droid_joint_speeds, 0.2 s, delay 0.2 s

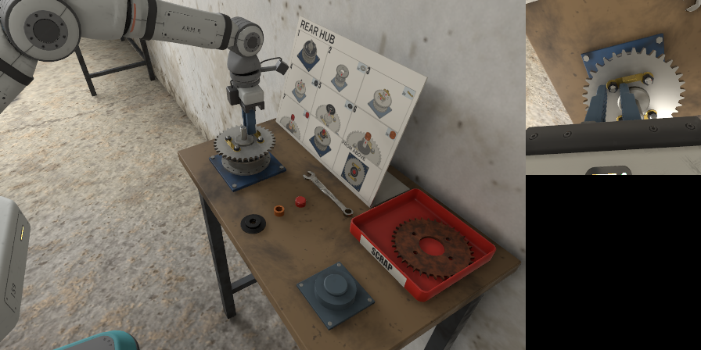R joints -13 50 62 0 67 14, 729 158 96, 0 0 -100, -1 -100 0, 18. Torso joints 483. Base. Camera 498 -594 605, 25 72 -65, 93 -36 -4

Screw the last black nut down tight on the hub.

[0.00, 0.01, -0.01, 0.01, 0.01, 1.73, 0.92, 0.000, 0.000, 0.000, 0.00]
